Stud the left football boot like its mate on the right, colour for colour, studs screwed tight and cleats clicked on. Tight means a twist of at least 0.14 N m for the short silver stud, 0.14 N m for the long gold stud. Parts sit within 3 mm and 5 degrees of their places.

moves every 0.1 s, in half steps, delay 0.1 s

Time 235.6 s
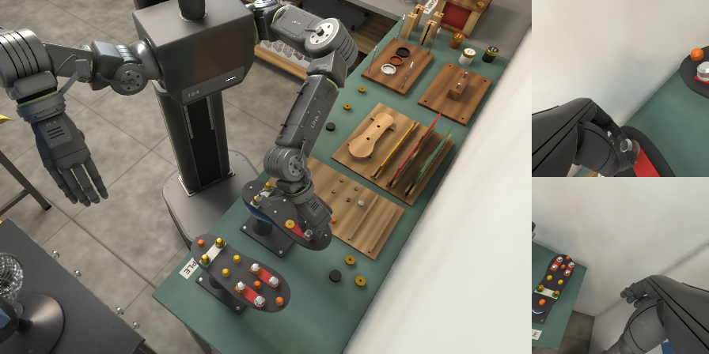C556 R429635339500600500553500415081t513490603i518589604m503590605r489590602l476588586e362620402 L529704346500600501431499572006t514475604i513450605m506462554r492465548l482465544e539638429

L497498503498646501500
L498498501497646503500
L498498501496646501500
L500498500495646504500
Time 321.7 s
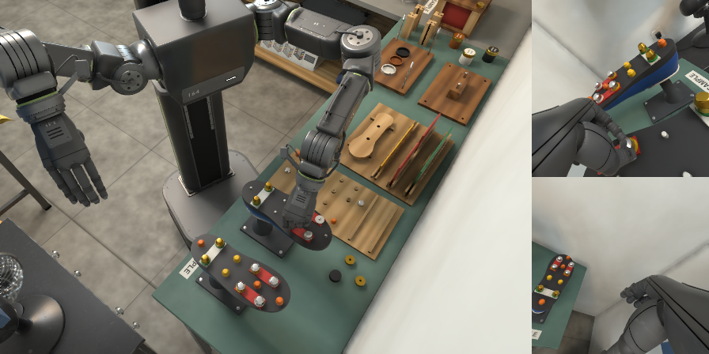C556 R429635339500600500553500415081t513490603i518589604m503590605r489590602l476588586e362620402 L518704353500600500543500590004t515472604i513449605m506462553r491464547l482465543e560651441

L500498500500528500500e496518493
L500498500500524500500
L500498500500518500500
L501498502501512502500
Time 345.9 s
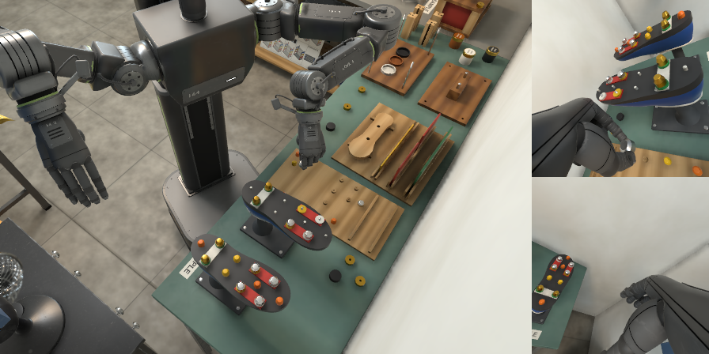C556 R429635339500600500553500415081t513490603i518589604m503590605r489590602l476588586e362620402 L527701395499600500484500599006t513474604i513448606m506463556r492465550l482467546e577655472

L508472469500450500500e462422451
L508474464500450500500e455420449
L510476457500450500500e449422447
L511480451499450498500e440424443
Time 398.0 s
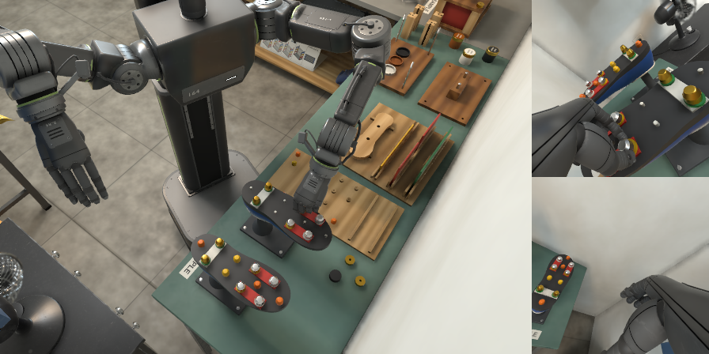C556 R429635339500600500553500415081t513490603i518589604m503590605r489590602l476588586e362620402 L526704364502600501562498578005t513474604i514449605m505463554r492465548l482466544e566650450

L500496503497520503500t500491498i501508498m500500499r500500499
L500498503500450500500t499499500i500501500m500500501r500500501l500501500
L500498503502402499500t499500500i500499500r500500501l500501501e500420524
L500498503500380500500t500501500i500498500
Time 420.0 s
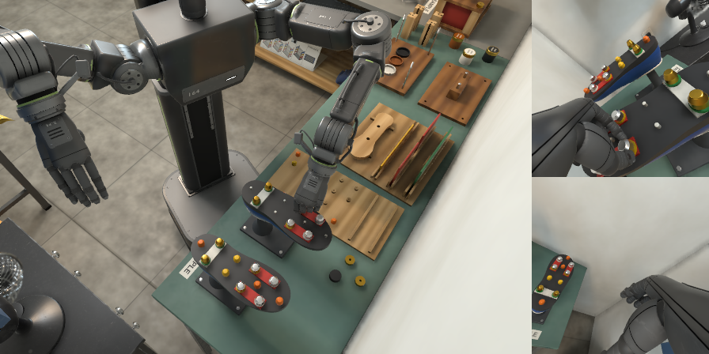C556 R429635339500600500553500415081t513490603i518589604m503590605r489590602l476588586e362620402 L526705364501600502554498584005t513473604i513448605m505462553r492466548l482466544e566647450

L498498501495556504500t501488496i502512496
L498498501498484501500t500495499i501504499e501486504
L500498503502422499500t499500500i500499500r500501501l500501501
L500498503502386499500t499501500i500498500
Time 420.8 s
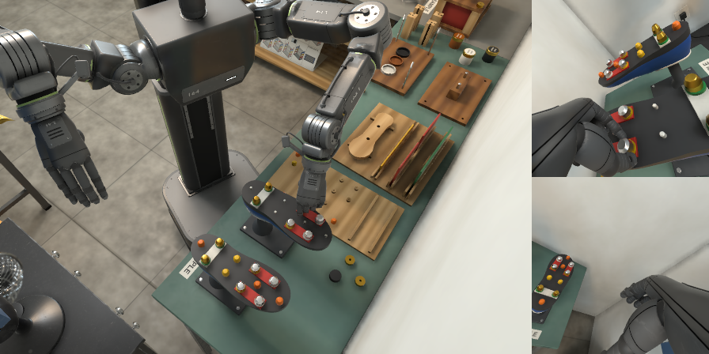C556 R429635339500600500553500415081t513490603i518589604m503590605r489590602l476588586e362620402 L526705364501600502510498599010t513477605i514445605m505462553r492466548l482466544e564641450

L502494499496354498500t500501500e427468437
L501496502495354497500t500501500m500501504r500500503l500500501e410472427
L501496502496354495500t500498499m500501508r500500506l501501505e391470423
L500498503499354496500t499494499i500505500m500501509r500500507l501501506e369468423
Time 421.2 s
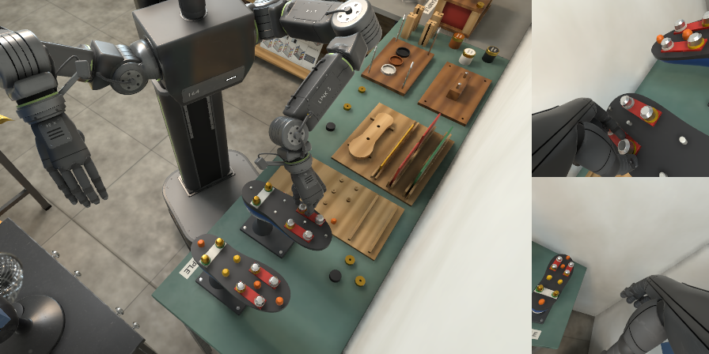C556 R429635339500600500553500415081t513490603i518589604m503590605r489590602l476588586e362620402 L526705363499600501434498575013t513479605i513443605m505463555r492466550l482467545e553634442

L500498506500354497500i501509500e356476426
L498496504500382497500t500501500i500504500e374484443
L497494503500428497500i500505500
L498496504502496499500t501495499i500504499e488500495
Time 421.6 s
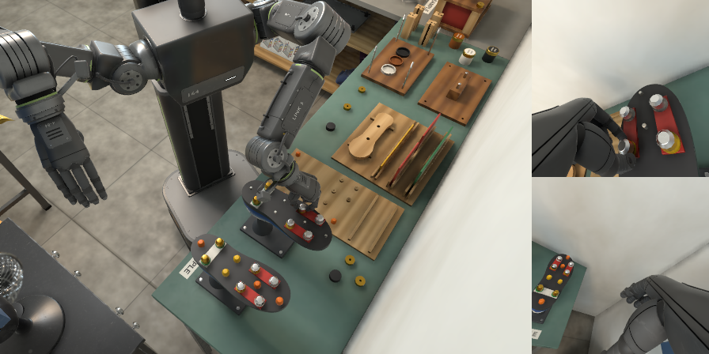C556 R429635339500600500553500415081t513490603i518589604m503590605r489590602l476588586e362620402 L526705363500600500400500510009t512477604i513447606m505464562r492466556l482468550e533629430

L500498506500562500500t501489498i501510497m500500498r500500498l500500498e549494526
L500498506500610500500t502485496i503515494m500500497e590494549
L498498504500634500500t501486496r500500497l501500498e617514562
L497498503500642500500t500485496m500500497l501499498e632542570
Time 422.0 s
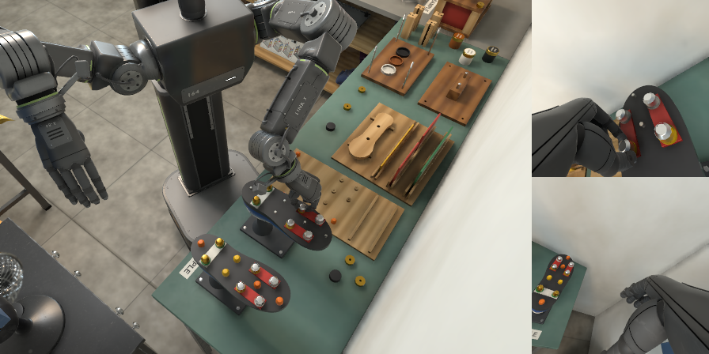C556 R429635339500600500553500415081t513490603i518589604m503590605r489590602l476588586e362620402 L526705363500600501409500542005t514475604i513450605m506464560r492466554l482468548e536628433

L497498503498646501500i502514495r500500498
L498498504498646501500m500500497r500500498l500500498
L498498504498646501500r500500498l500500498
L500498503498642501500
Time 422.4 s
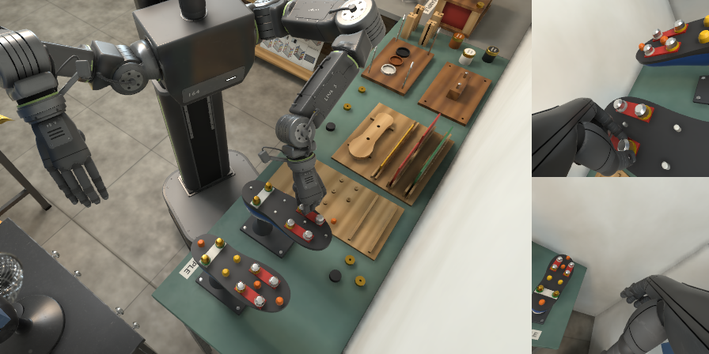C556 R429635339500600500553500415081t513490603i518589604m503590605r489590602l476588586e362620402 L526705364500600502469498595005t513473604i514448606m506464557r492466551l483467546e556634444

L501498502497636503500m500500497r500500498l500500498
L501498502495632504500
L503498500495634504500
L501498502497624505500i502516494m500499499r500499498l500499499e499590472
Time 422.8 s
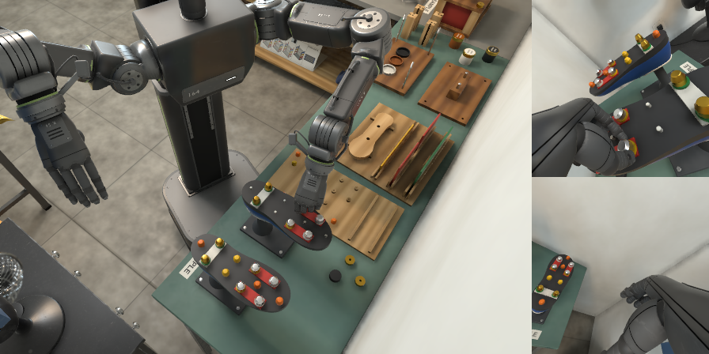C556 R429635339500600500553500415081t513490603i518589604m503590605r489590602l476588586e362620402 L525705364502600502545498589005t512473604i514449606m506464554r492466549l482467544e565645450

L501498502497586505500
L498498501497528503500t500492497i501509497r500500499
L501498502497456500500t499498500i501501500m500501500r500501501l500501501
L501498502499404498500t499500500i501499500
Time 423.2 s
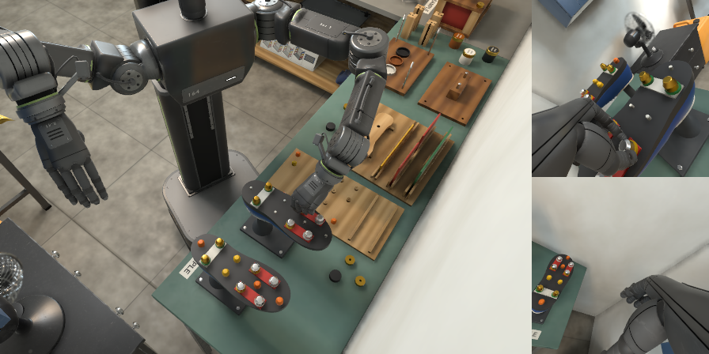C556 R429635339500600500553500415081t513490603i518589604m503590605r489590602l476588586e362620402 L526705363500600500577500564006t514475605i513449605m506463553r492466548l482466543e566656447

L500496503500380500500t499501500i500498500e484392519
L498498504498374501500t500501500i500498500e470400502
L498498504498368501500t500502500i499498500
L500498503496362501500t500504500i500495500m500500503r500500502l500500501
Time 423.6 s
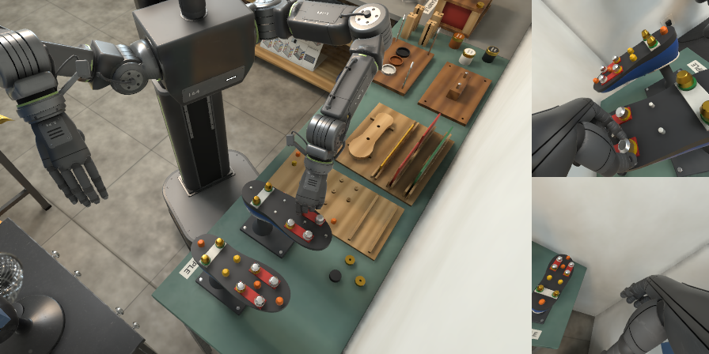C556 R429635339500600500553500415081t513490603i518589604m503590605r489590602l476588586e362620402 L526705364501600502521498598009t513476605i514446606m506464553r492467549l482467544e564642450

L501496502494356500500t500503500i500496500m500500505r500500503l500500503
L503494500496354498500i500497500m500500505
L500496500497354497500i499500500m500500505r500500502l501501502e408480424
L501496502499354498500t500495500i500504500m500499505r500499504l501500503e382470422
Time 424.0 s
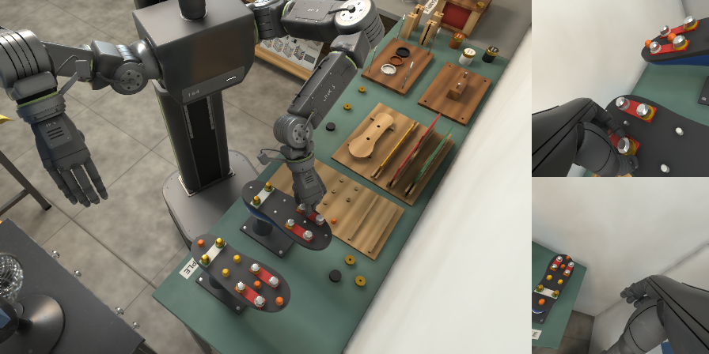C556 R429635339500600500553500415081t513490603i518589604m503590605r489590602l476588586e362620402 L526705364499600501444499583014t513479605i513441606m506464559r492467552l482467547e555634443

L500498503500354497500t500493500i500506500e365472424
L500496506500360497500i500506500e358478430
L497494505500400497500t500499500i500506500l500500501
L497496503500444497500t501494499i500504499e434496473
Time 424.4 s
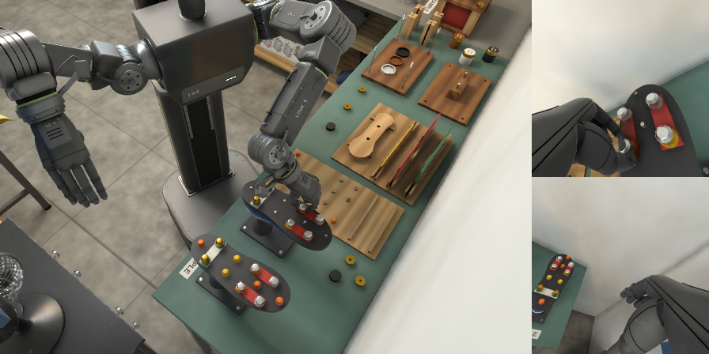C556 R429635339500600500553500415081t513490603i518589604m503590605r489590602l476588586e362620402 L526705364499600500401499517008t512476605i513447606m506463563r492466555l482467550e536629431

Lt501489497i501509497m500500498r500500499l500500499
L498498504t501485495i502513495m500500497r500500497l500500498
Lt501491497i501508497
Lt501493498i501506498m500500497r499500498l501500498
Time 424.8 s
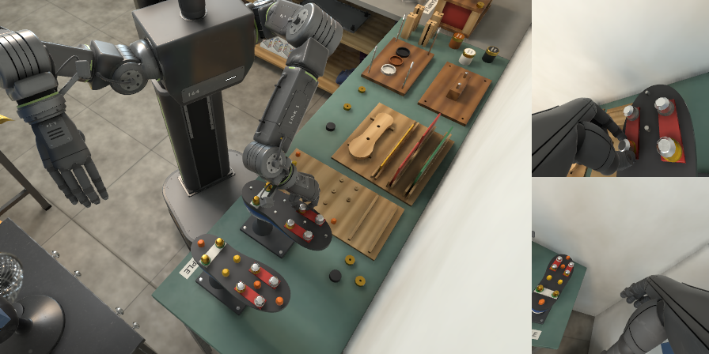C556 R429635339500600500553500415081t513490603i518589604m503590605r489590602l476588586e362620402 L526705363500600500400500501005t512474605i513448605m506463561r492466553l482467548e528629428

L500498503500502500500r499500498l501500498
L501498504500532500500t501494498m500500497r500500498e535504512
L501498504500570500500r500500498l500500498
L501498504498602501500e587494546
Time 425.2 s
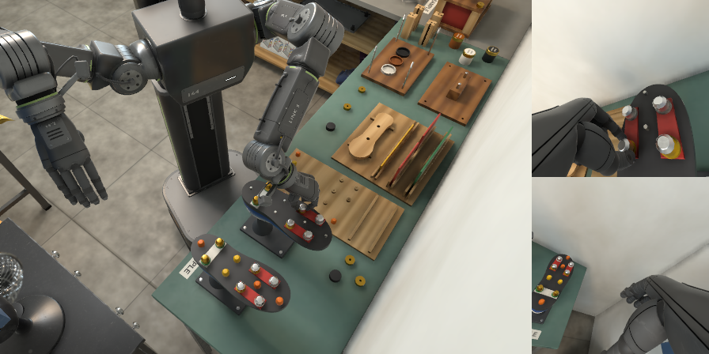C556 R429635339500600500553500415081t513490603i518589604m503590605r489590602l476588586e362620402 L526705363500600501401500510006t513474604i513448605m506463557r492466551l483467546e529629429

L500498503498618501500t500493498i501508498m500500498r500499498l500499499e604508556
L497498503500624503500t499490497i501509497m500500498l500499499e620534562
L500498503498624501500t500489497i502510497m500500498r500499498l500499499
L500496503498624501500t500488497i502512496m500500498l500499499
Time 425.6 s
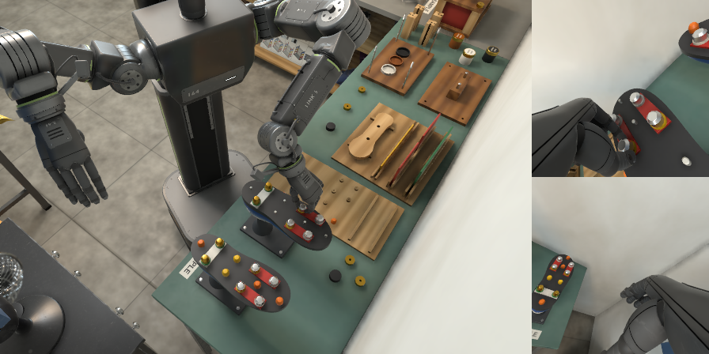C556 R429635339500600500553500415081t513490603i518589604m503590605r489590602l476588586e362620402 L526705363500600501428499569006t513474604i513448605m506463555r492465549l482466545e544629437

L500496503498624501500t500487496i502513495l500499499
L500498503498626501500t500485495i502514495r500499499l500499499
L500498503498626501500m500499499
L501496502497624503500
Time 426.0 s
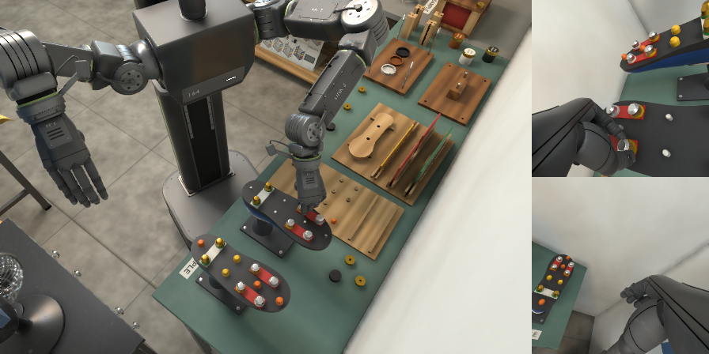C556 R429635339500600500553500415081t513490603i518589604m503590605r489590602l476588586e362620402 L525705364501600502491498600005t513473604i513448605m506463554r492464548l482465543e559636447

L501496502497622503500
L501496502495592504500
Lt500490497i502511496
L500496503497492500500t499496499i501504499e497488500
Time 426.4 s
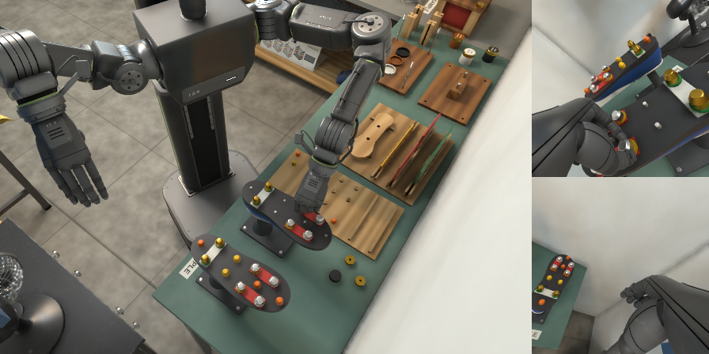C556 R429635339500600500553500415081t513490603i518589604m503590605r489590602l476588586e362620402 L526705364500600501550499587006t514473604i513448605m506462553r492464547l482465543e566647450

L498498501499438498500t498500500i500499500
L500498503499400498500t498501500
L500498503499384498500t499501500i500498500e450414479
L500498503497378500500t500502500i500498500
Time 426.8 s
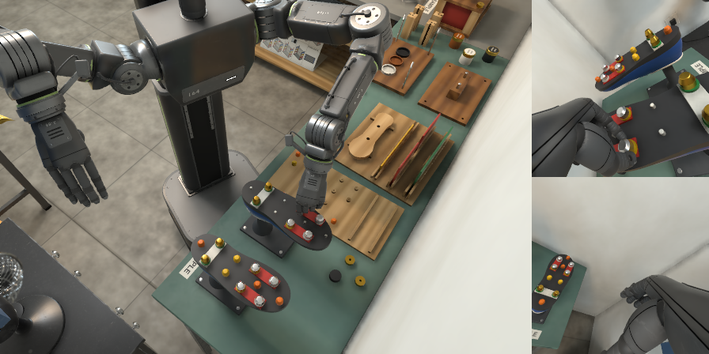C556 R429635339500600500553500415081t513490603i518589604m503590605r489590602l476588586e362620402 L526705364500600501519499598009t513475605i513446605m506462553r492464547l482465543e565642450

L501496502497376500500t500503500i500496500e434450454
L503496500496374498500
L503496500497374497500m500500501r500500501l500500501e421478436
L501496502499374496500t500501500m500501504
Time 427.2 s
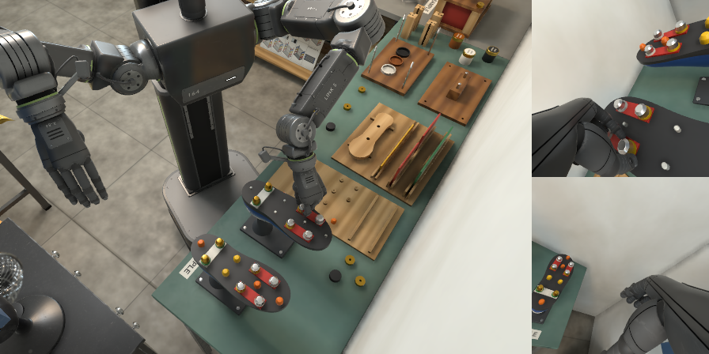C556 R429635339500600500553500415081t513490603i518589604m503590605r489590602l476588586e362620402 L526705364499600501451499587013t513478605i513443605m506462553r492464548l482465543e555632444

L501498504500374497500m500502506r500502505l501502503e401488432
L500498506500376497500t500501500m499501506r500501504l500501503e391490435
L500498506500378497500m499500505r500501502l500501504e378488439
L498496504500408497500m500500503r500500502l500501503e400492455
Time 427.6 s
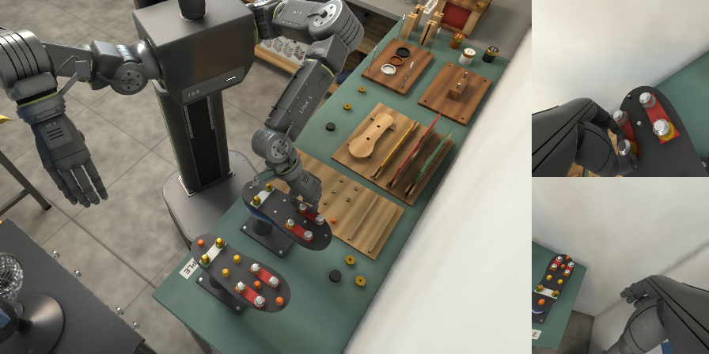C556 R429635339500600500553500415081t513490603i518589604m503590605r489590602l476588586e362620402 L526705363499600500406499533013t513479605i513442605m505463559r492465552l482466546e540630434

L497496503500446497500m500500502
Ll500500501
Lr500500502l500500501
L501498504500498500500
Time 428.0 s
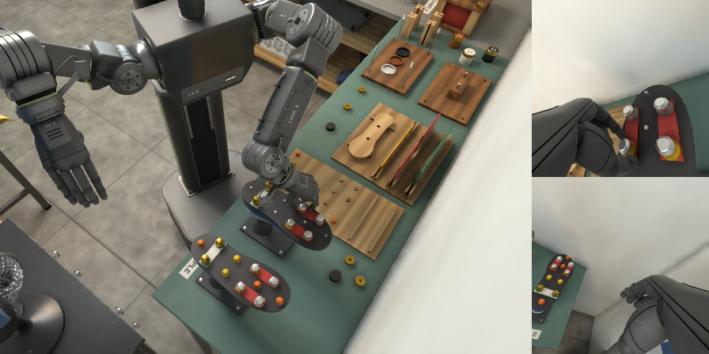C556 R429635339500600500553500415081t513490603i518589604m503590605r489590602l476588586e362620402 L526704363500600500400500502014t513479605i513442605m505463562r492466553l482467549e528629428

hold
hold
Lt500495500i500505500
Lt500494499i500506499
L503500503500502500500t501481494i502518494m500500498r500500499l501500499
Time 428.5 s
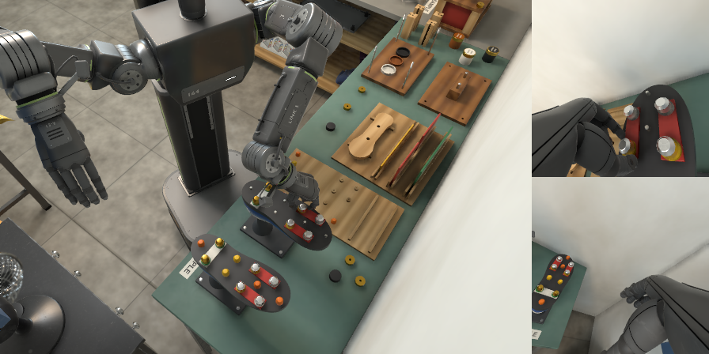C556 R429635339500600500553500415081t513490603i518589604m503590605r489590602l476588586e362620402 L525704363500600500400500501012t513478605i513443606m505463562r492466555l482467550e528629428

Lt500498499i500503499m500500501r500500501l501500500
L501498504500502500500t501486495i502514495m500500499r500500499l500500499
L501498504500504500500t504473488i505526488m500500498r500500498l500500498
L501498504500514500500t506463480i508535479e515504505
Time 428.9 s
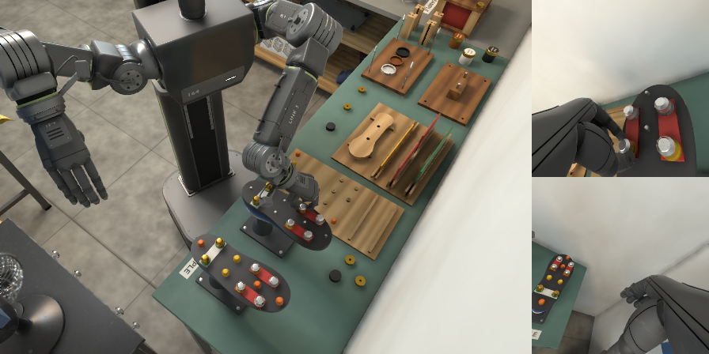C556 R429635339500600500553500415081t513490603i518589604m503590605r489590602l476588586e362620402 L526704364500600500400500502006t512474604i513447605m505464562r492466555l482467549e528629428

L501498504500524500500m500500497r500500498l501500498e530506511
L501498504498534501500t506467483i507531483m500500497r500500498l501499498
L500498503498536501500t504472487i505526487r500500498e537502515
L500498503500538500500t502479492i503519492m500500497r500500498l500500498
